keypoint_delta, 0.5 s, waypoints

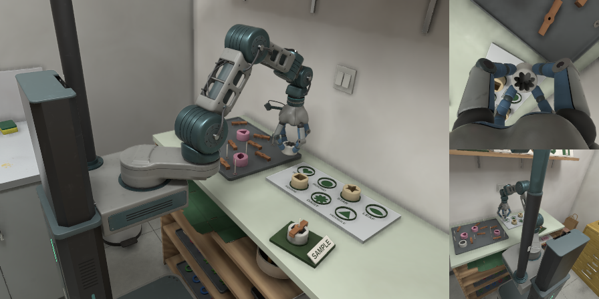R 260 594 1178, 1 100 1, 91 -1 41, 49, tips 0 -33 156, 34 0 156, 0 35 156, -33 0 156. Base. Camera 713, 1 47 88, 100 -3 0

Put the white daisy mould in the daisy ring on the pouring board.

R553500381510500511488501488t500510496i483500494m500483494r518500493 B500500500
